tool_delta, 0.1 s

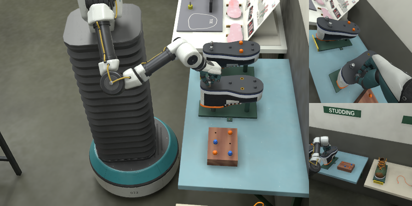R 138 1151 1271, 0 100 0, 92 0 40, 1, tips 15 35 124, 16 58 126, 7 44 69, -10 40 61, -21 40 55. Base. Camera 1338, -6 70 71, 100 8 0

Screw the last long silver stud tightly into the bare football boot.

R500499500500500549499t501515495i503483493m500500497r500500498l500500498 B500500500
